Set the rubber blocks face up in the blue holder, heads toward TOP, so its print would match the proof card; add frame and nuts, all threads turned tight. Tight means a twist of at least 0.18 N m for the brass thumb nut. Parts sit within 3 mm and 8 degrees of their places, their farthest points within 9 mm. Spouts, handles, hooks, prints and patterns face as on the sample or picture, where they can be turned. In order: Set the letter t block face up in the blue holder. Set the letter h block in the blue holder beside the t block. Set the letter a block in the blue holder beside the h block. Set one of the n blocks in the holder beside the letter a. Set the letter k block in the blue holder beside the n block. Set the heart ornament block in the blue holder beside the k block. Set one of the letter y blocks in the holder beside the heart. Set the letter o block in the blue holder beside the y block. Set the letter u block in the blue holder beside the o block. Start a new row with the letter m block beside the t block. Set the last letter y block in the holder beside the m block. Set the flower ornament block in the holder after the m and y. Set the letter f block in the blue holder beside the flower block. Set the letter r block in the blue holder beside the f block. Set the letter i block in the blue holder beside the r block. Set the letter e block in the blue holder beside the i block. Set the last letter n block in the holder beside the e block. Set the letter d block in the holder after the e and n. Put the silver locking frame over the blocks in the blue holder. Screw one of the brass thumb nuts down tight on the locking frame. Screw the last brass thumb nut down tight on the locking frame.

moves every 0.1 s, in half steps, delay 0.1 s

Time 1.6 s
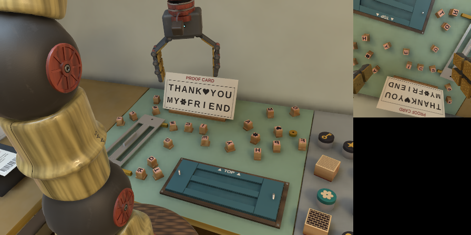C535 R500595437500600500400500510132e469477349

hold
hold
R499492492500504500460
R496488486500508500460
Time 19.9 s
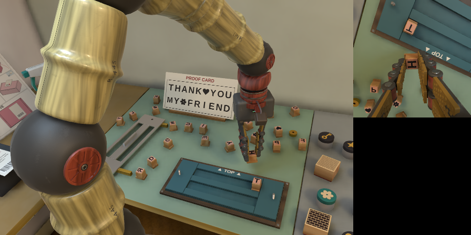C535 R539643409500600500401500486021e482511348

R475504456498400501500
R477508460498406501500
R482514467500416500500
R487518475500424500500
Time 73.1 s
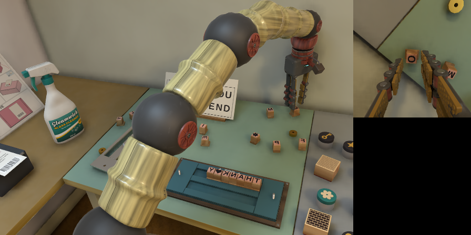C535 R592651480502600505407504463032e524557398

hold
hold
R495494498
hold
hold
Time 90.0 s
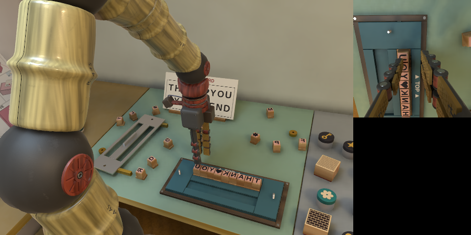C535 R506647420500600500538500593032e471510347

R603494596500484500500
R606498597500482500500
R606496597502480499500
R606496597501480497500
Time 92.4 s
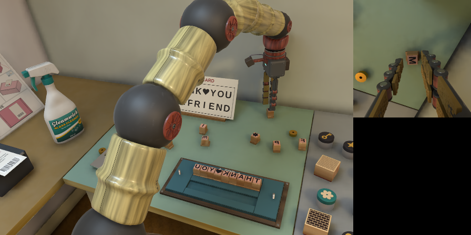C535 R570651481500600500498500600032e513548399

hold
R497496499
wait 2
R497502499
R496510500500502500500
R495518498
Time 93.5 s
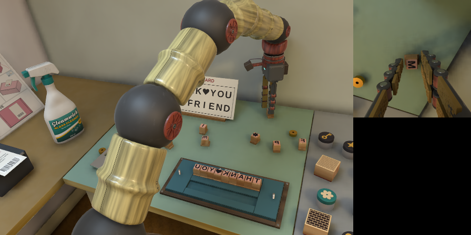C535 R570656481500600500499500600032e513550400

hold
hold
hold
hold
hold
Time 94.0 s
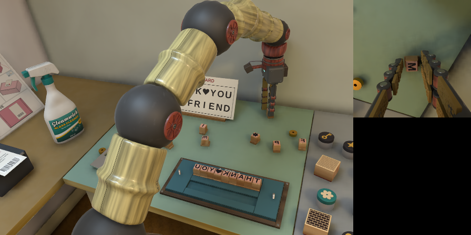C535 R570657481500600500499500600032e513551400

hold
R499498498
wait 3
R498496496500500500487
hold
hold
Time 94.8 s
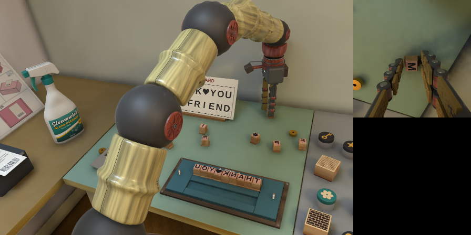C535 R570657481500600500499500600032e514551400

hold
hold
hold
R497494499502500499497
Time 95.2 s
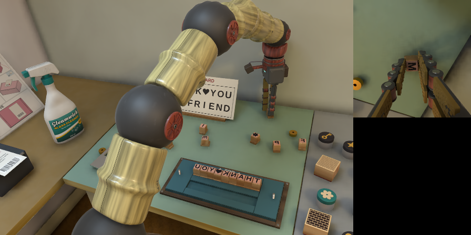C535 R570657481500600500499500600021e514551400

R497478499
R496454495500502500500
R489428474500506500500
R478416448500510500500
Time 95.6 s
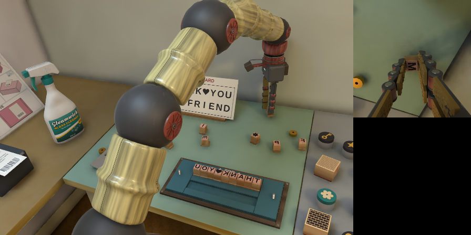C535 R570654481500600500500500600021e513549399

R465434411500512500500
R455466382500514500500
R448492366498516501500
R447496364498516501500
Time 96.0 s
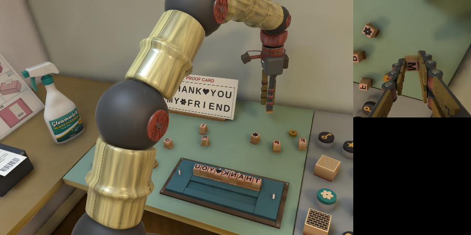C535 R564642466500600501507499600021e506534386

R447498364498516501500
R445498365498518501500
R445498365498518501500
R447496364498518501500
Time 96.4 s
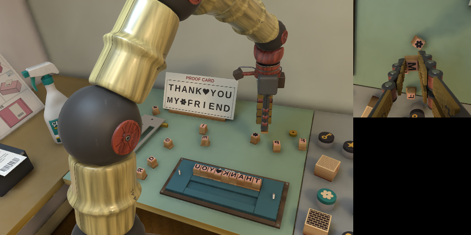C535 R554642439500600501519499598021e496520368

R447496364498518501500
R447496364498518501500
R447498364496516502500
R448500366496516502500
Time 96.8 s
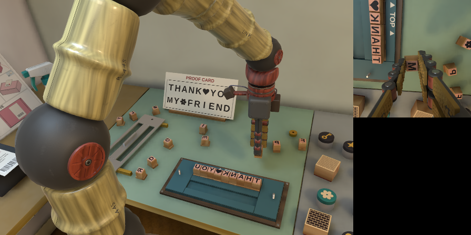C535 R544642412500600501531498595021e484512350

R454514380498514501500
R461530402498512501500
R476542438
R492542475
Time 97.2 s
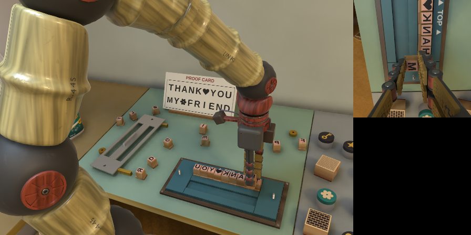C535 R534645388500600502540499592021e473509336

R500530496
hold
hold
R497494497500502500500
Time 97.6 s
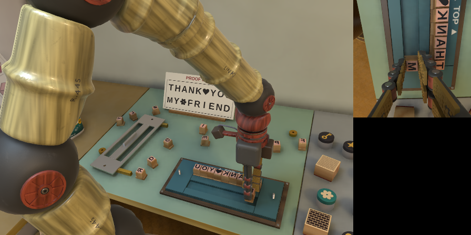C535 R534652385500600500541500591021e476510338

hold
hold
R503500497
R507504495
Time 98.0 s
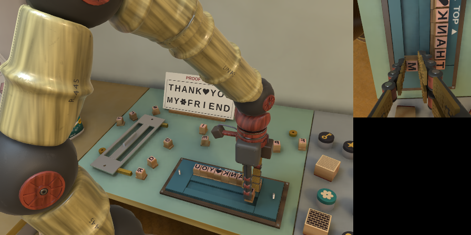C535 R533652385500600500542500591021e475510338

R504506494
R503508497
R499508498
R499510498
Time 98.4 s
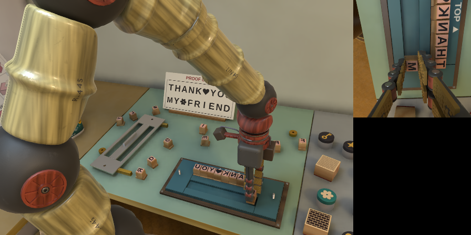C535 R534653385500600500542500591021e477510338

R498510496
R500508496
R501504497
hold
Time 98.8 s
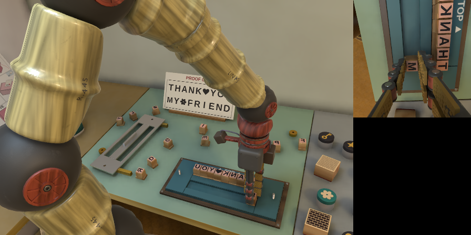C535 R535656385500600500542500591021e478511339

hold
R499500498499500498511
hold
hold
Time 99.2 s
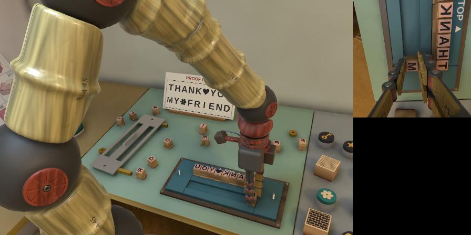C535 R535656384500600500542500591021e478511340

hold
hold
hold
hold
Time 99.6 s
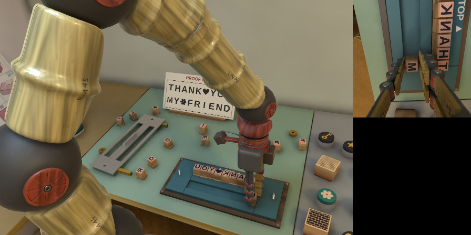C535 R535656385500600500542500591030e478511340

hold
R499486498
R499468498500498500500
R484450513500490500500
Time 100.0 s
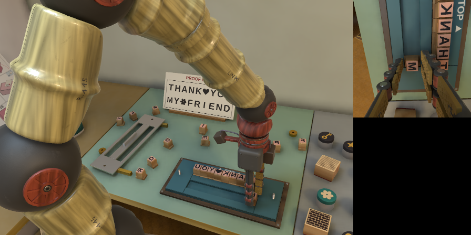C535 R535655384500600500542500591032e478511339

R456444540500480500500
R429454569500470500500
R411474587501462502500
R401492596501458502500
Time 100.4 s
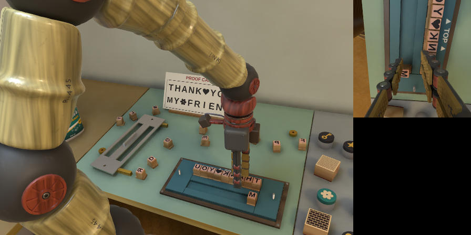C535 R525645394501600499527500596032e471509336

R400498598501454502500
R400498598501452502500
R400498598502450504500
R400498598503448503500
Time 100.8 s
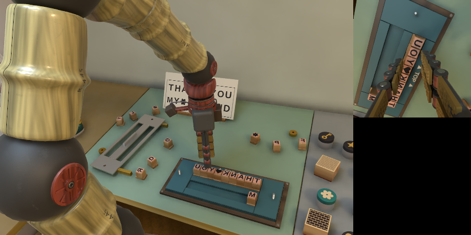C535 R506645413501600499496501600032e469509341

R400498596503446503500
R400498596502446504500
R400498598502446504500
R401500600502444504500
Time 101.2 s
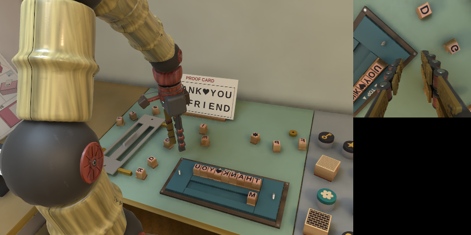C535 R486645433501600499461502592032e468511352

R400500598502444504500
R400498598502444504500
R400498598503444503500
R402498598503446501500
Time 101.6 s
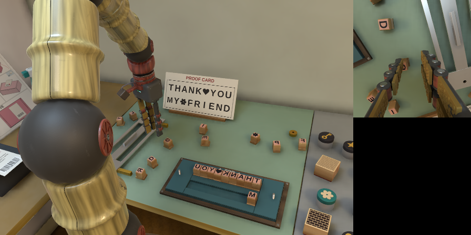C535 R466645453501600499429501571032e464515366

R401500596501448502500
R402498598501448502500
R402498598502450504500
R407502593503454503500
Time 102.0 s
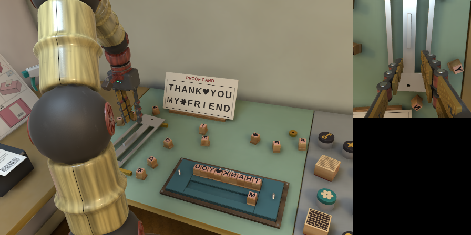C535 R446645472501600499409502541032e456521381

R416510585503458503500
R438520563503460501500
R464528537501464502500
R487526514501472502500
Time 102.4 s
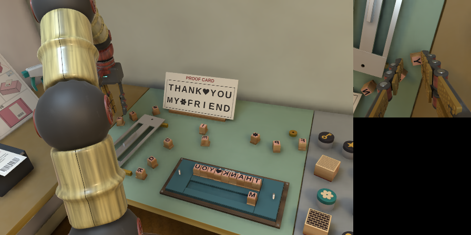C535 R431648488501600499401501513032e449530394

R499514503
hold
R501496497
hold
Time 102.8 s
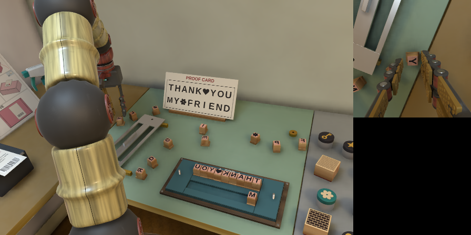C535 R430651489500600499400500504032e448533397

hold
hold
R504498498
R506498498
hold
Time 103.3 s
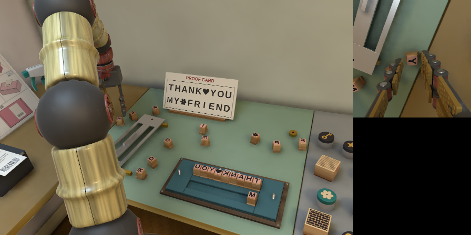C535 R430651489500600500400500504032e448533397

hold
hold
R499502498
R499510498
R498518496500502500500
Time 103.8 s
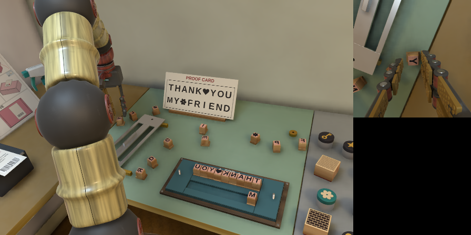C535 R430652489500600500400500504032e448533397

R501520497
R501520497
R503516497
hold
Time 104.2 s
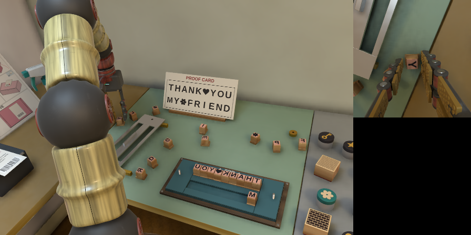C535 R430656489500600499400500505032e447534399

hold
hold
hold
hold
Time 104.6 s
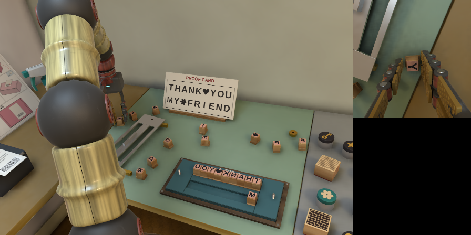C535 R430657489500600500400500505032e447535399

R502498499501500502486
hold
hold
hold
hold
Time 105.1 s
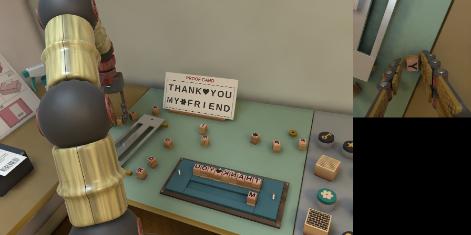C535 R430658489500600500400500505031e448535399

hold
R501496497
hold
R501484497
R501466497500502500500
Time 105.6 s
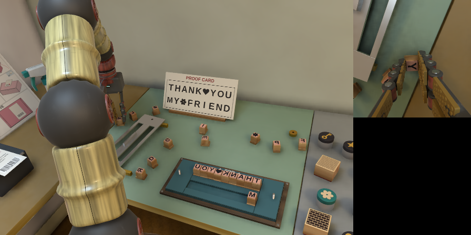C535 R430657489500600500400500505021e448535399

R511440489502510499500
R527420471502524499500
R553426445500534500500
R577454420498542501500
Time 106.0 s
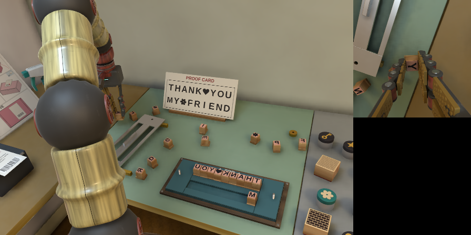C535 R432648487500600501401500513021e449530394

R594486404498546501500
R601496399499550498500
R600498397499552498500
R597496396497554499500
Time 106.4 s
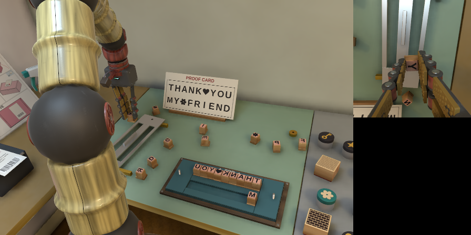C535 R449643470500600501409499542021e457520379

R599498395498556501500
R601496399499558498500
R600498397499560498500
R600498397497560499500
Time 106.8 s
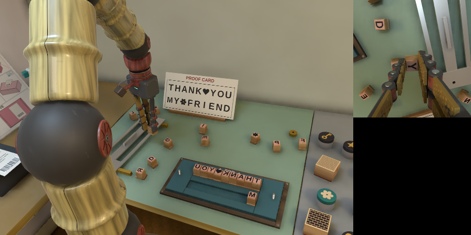C535 R468642449499600501432499573021e464513363

R600498397497560499500
R601498399497560499500
R600498397497558499500
R600498397497558499500
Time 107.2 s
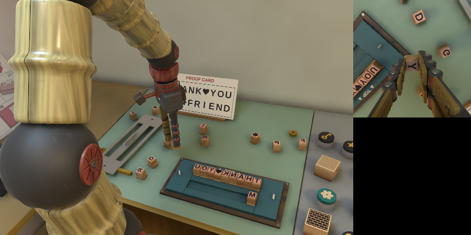C535 R488642430499600501467499594021e467510348

R600496397498556496500
R600496397498554496500
R600498397497550497500
R601498399497548499500
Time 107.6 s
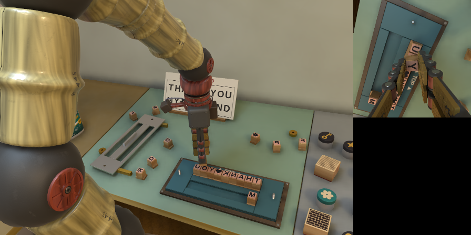C535 R507642409499600501505499600021e468508337

R593508407497544497500
R579524419498540496500
R554538443497528497500
R527542471497514499500
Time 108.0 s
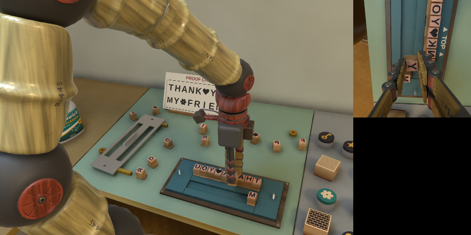C535 R525645391499600501536499593021e469508334

R508534492497504497500
hold
R499502498499500498500
hold
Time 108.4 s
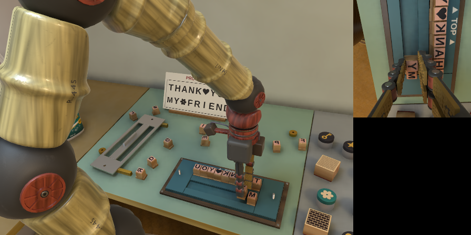C535 R529652388500600500542501591021e473510337

hold
hold
hold
R497498499
hold
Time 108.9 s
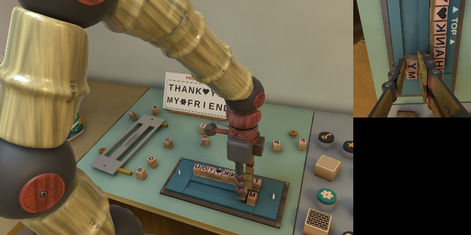C535 R529652388500600500542500591021e474510337

R497496499
R497496499
hold
hold
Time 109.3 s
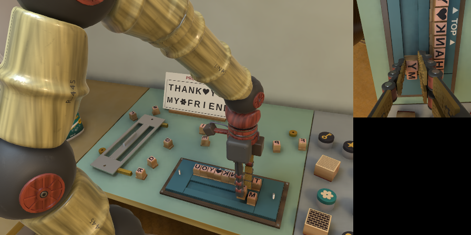C535 R529651388500600500542500591021e473510337

R503502497
R505506496
R504508494
R502506495
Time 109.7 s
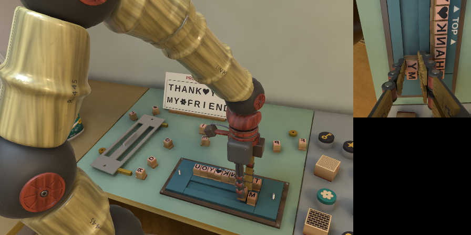C535 R529653387500600500542500591021e474510338

R500508496
R501510497
R501510497
R501506497
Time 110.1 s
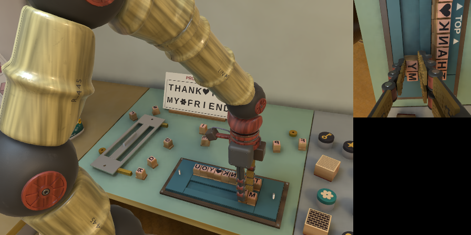C535 R530655387500600500542500591021e475511339

R499502498
hold
hold
R497500499500498500511
hold
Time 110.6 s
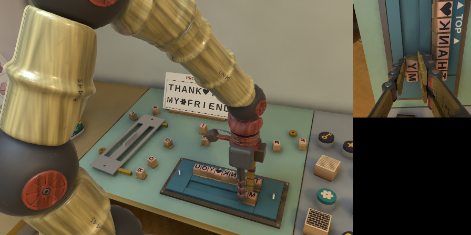C535 R530656387500600500542500591021e476511339

hold
hold
R499498498
hold
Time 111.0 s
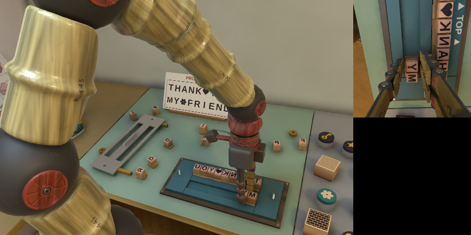C535 R530656387500600500541500591032e476511339

R499486498
R499468498500502500500
R506450519500504500500
R516444554500510500500
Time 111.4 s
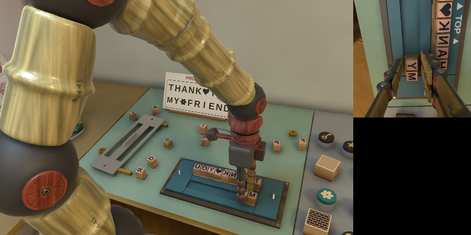C535 R530654387500600500541500591032e475510338

R531454593500514500500
R541476617500516500500
R543492627500516500500
R543498629502518499500
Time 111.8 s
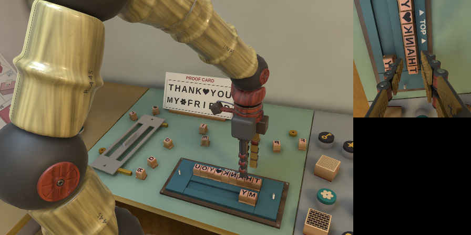C535 R535645403500600499549501587032e479511345

R543496629502518499500
R543498627502518499500
R541502624504518498500
R536510611504518498500
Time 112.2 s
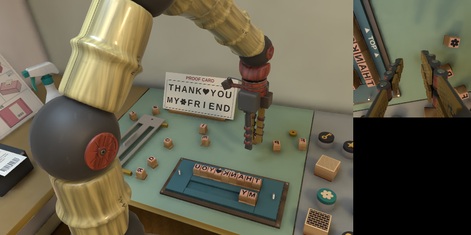C535 R544645429500600498559501581032e490517362

R527518584504516498500
R516526548502512499500
R505524517
hold
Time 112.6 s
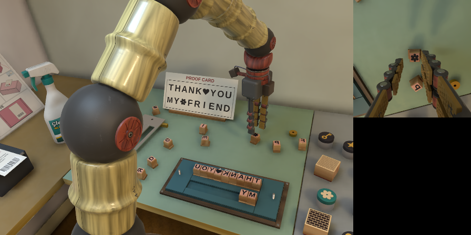C535 R550649447500600499568501574032e497525375

R497500499504502498500
hold
hold
R499504498
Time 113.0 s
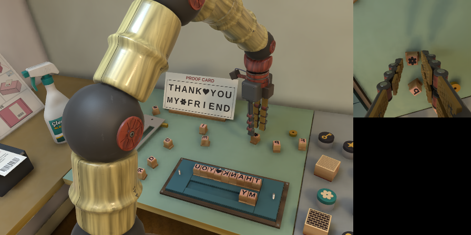C535 R550651448500600500569500573032e498525376

R500512500500498500500
R498520501
R498520501
R497518499
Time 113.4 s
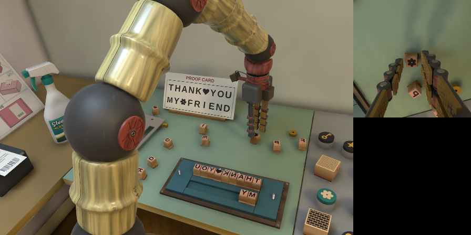C535 R550654448500600500568500573032e498527377

R498514496
R498508496
hold
hold
